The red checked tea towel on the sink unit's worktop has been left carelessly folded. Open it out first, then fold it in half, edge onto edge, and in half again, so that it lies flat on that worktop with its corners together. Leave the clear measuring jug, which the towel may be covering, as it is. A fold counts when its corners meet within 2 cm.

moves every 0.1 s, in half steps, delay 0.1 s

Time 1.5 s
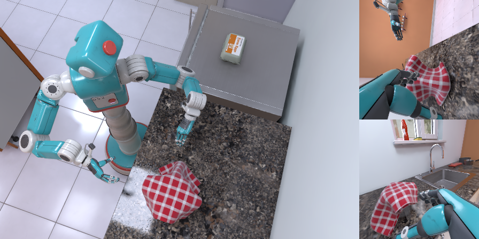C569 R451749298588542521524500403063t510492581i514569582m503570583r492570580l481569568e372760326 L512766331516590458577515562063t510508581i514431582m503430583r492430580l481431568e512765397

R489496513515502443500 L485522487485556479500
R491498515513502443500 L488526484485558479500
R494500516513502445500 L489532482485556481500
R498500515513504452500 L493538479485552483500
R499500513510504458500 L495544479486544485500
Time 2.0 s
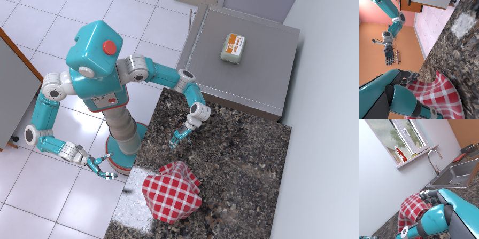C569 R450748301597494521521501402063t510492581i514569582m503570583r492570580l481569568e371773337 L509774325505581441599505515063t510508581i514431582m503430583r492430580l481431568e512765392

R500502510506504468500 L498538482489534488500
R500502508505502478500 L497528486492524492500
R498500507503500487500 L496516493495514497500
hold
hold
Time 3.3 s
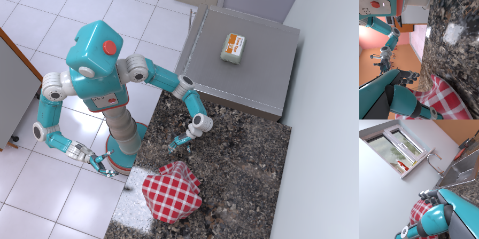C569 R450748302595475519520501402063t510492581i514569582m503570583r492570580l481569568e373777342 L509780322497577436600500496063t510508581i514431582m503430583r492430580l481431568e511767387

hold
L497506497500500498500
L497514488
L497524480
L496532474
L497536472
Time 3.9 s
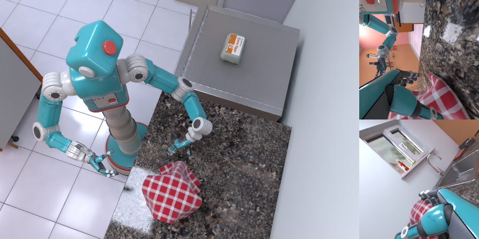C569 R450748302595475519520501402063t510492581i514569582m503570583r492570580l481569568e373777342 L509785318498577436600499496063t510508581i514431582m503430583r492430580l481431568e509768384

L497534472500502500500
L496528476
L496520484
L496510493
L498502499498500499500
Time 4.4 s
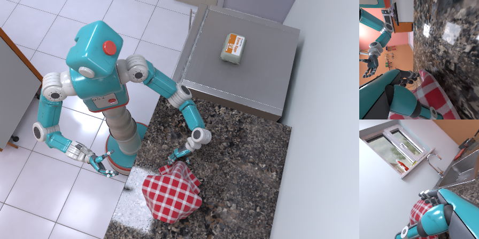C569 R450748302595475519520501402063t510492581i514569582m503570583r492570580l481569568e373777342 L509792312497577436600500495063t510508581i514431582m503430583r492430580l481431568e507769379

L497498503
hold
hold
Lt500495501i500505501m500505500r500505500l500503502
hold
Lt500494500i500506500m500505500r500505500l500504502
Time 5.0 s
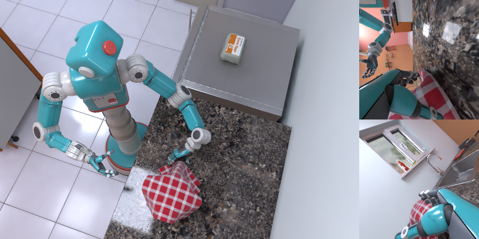C569 R450748302595475519520501402063t510492581i514569582m503570583r492570580l481569568e373777342 L509792312497576435600499495063t510505582i514433583m503432583r492432580l481433568e507769378

Lt500495500i500504500m500505500r500505500l500504502
Lt500496500i500504500m500505500r500505500
Lt500495500i500505500m500505500r500505500l500502501
Lt500495500m500505500r500505500l501504501
Li500504500m500505500r500505500l501504501
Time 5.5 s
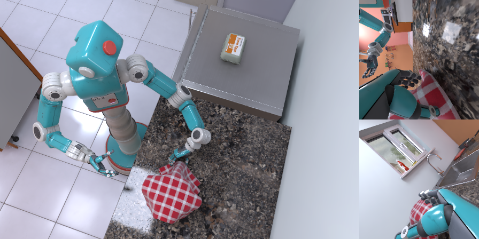C569 R450748302595475519520501402063t510492581i514569582m503570583r492570580l481569568e373777342 L509792312497576435600499495048t510498582i514441583m503440583r492440580l481437571e507769379

Lt500495500i500504500m500505500r500505500
Lt500495500i500504500m500505500r500505500l500507501
Li500504500m500505500r500505500
Lt500496500i500505500m500505500r500505500l500506500
Lt500496500i500505500m500505500r500505500l500504500
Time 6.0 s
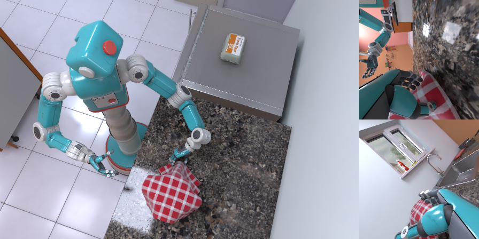C569 R450748302595475519520501402063t510492581i514569582m503570583r492570580l481569568e373777342 L509792312497576435600499495035t510491582i514447583m503447583r492447580l482446572e507769379

Lt500496500i500505500m500505500r500505500l500504500
Lt500496500i500505500m500505500r500505500l500505500
Lt500496500i500506500m500505500r500505500
Lt500496500i500506500m500505500r500505500l500504500
Lt500495500i500506500m500505500r500505500l500505500
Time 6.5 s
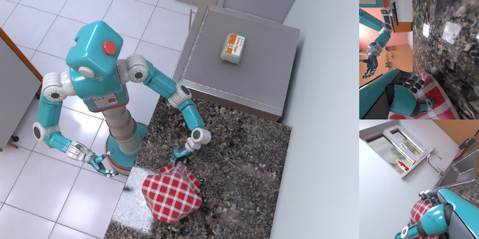C569 R450748302595475519520501402063t510492581i514569582m503570583r492570580l481569568e373777342 L509792312497576435600499495021t510486582i514455583m503455583r492455580l482453572e507769379

Lt500495500i500506500m500505500r500505500l500505500
Lt500495500i500506500m500505500r500505500l500505500
Lt500495500i500506500m500505500r500505500l500505500
Lt500495500i500506500m500505500r500505500l500505500
Lt500495500i500507499m500505500r500505500l500505500
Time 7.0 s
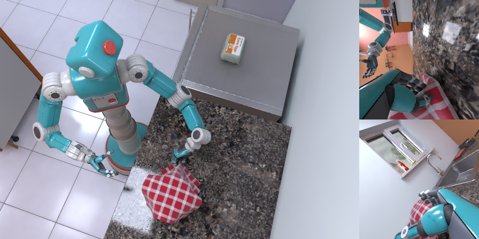C569 R450748302595475519520501402063t510492581i514569582m503570583r492570580l481569568e373777342 L509792312497576435600499495007t510480582i514463583m503462583r492462580l482460572e507769379

Lt500494500i500507498m500506500r500505500l500506500
Lt500493500i500507498m500506500r500506500l500506500
Lt500491499m500506499r500506499l501506500
Lt501486496i499506498m500504498r500505499
Lt503470486i497515493m501509495
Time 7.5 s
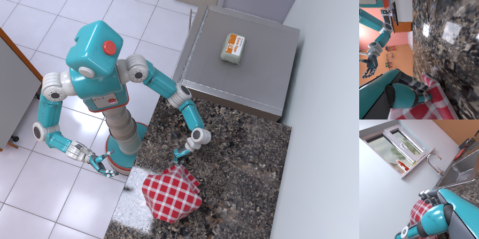C569 R450748302595475519520501402063t510492581i514569582m503570583r492570580l481569568e373777342 L509792312497576435600499495002t510479584i515467583m502467584r491469581l482468573e507769379

Lt506459473i496521487m502513492
Lt507457469i496523485m502514491
Lt507458469r501503499
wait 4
Lr503507496
hold
hold
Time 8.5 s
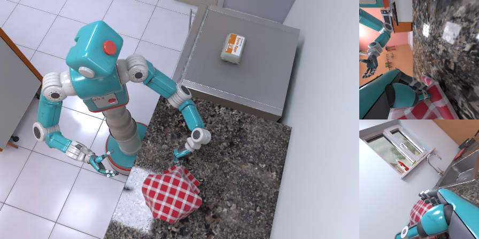C569 R450748302595475519520501402063t510492581i514569582m503570583r492570580l481569568e373777342 L509792312497576435600499495000t510477583i514467583m502467584r493469581l483470572e507769379

Lr499504497
Lr498503497
hold
hold
hold
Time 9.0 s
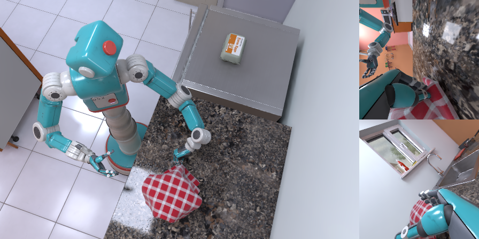C569 R450748302595475519520501402063t510492581i514569582m503570583r492570580l481569568e373777342 L509792312497576435600499495000t510477583i514467583m502468584r492470579l483470572e507769379

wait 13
L498484499
L495468497498500500500
L492450494496500501500
L492436492496500501500
L491428490494500501500
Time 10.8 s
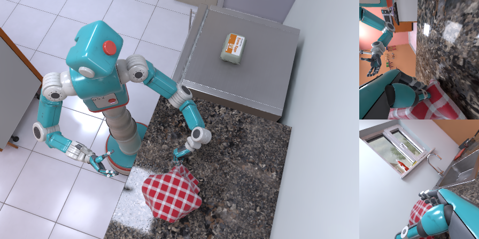C569 R450748302595475519520501402063t510492581i514569582m503570583r492570580l481569568e373777342 L508785311497575434600499495000t510477583i514467583m502468584r492470579l483470572e509767377

L489426490494502501500
L489426490494502501500
L489426490494500501500
L489428490494500501500
L490428492494500501500
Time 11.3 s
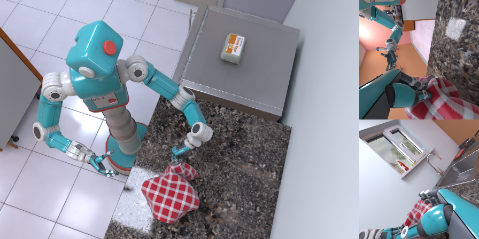C569 R450748302595475519520501402063t510492581i514569582m503570583r492570580l481569568e373777342 L506768308496572431600500494000t510477583i514467583m502468584r492470579l483470572e511762373

L488426495494500501500
L487424499494500501500
L486420503492500500500
L487412507490500500500
L486406512488500501500
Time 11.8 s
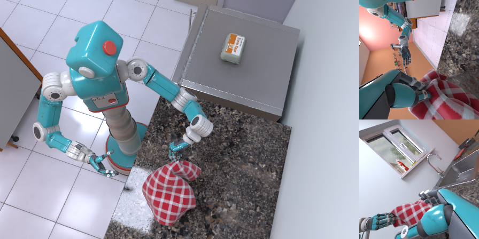C569 R450748302595475519520501402063t510492581i514569582m503570583r492570580l481569568e373777342 L504746306495568427600501494000t510477583i514467583m502468584r492470579l483470572e512753366

L485402514488500501500
L483402516488500501500
L483400516488500503500
L483400516487498505500e501440485
L484402518485498508500e500442492
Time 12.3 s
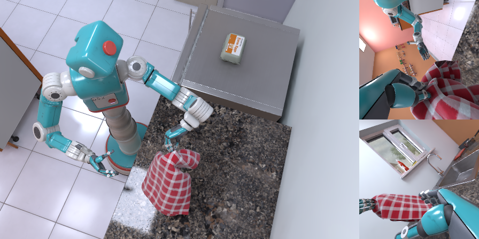C569 R450748302595475519520501402063t510492581i514569582m503570583r492570580l481569568e373777342 L501723309495561421600502494000t510477583i514467583m502468584r492470579l483470572e513742361

L487402522486496512500
L487402524485494516500
L488404528485494522500
L489406530484494527500
L491410529484494529500
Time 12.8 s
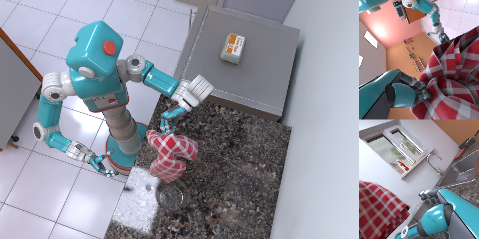C569 R450748302595475519520501402063t510492581i514569582m503570583r492570580l481569568e373777342 L498695315490548413599516498000t510477583i514467583m502468584r492470579l483470572e512725360

L492418527486492526500
L493436520488494519500
L493458514491496515500
L496478507
L497492505
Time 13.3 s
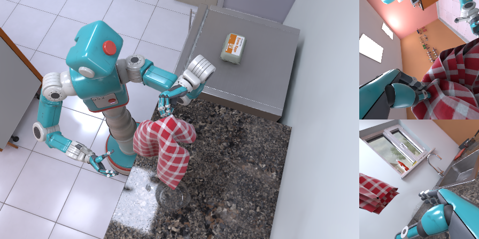C569 R450748302595475519520501402063t510492581i514569582m503570583r492570580l481569568e373777342 L496678319487538408594534500000t510477583i514467583m502468584r492470579l483470572e510718360

hold
L497500503
hold
hold
hold
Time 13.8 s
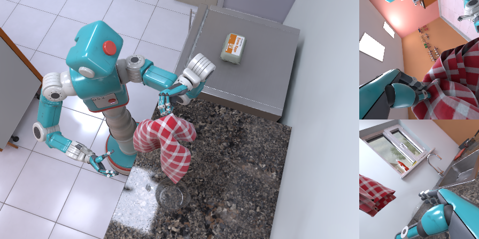C569 R450748302595475519520501402063t510492581i514569582m503570583r492570580l481569568e373777342 L496678320487537408594534500000t510477583i514467583m502468584r492470579l483470572e510718360

L495500503
hold
hold
hold
hold
